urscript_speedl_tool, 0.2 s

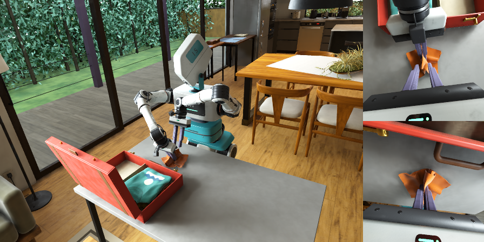R -108 865 1233, 26 88 39, -83 0 56, 4. L -82 791 1268, -19 94 -28, -83 0 55, 30. Base. Camera 1672, -3 45 89, 100 7 0

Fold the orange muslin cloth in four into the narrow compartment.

speedl(in_tool([0.000, 0.000, 0.000, 0.00, 0.00, 0.00]), a=5) # right
rq_move(247) # right
speedl(in_tool([0.021, -0.078, -0.097, -0.03, -0.21, -0.01]), a=5) # left
rq_move(196) # left
set_base([0.000, 0.000, 0.00])
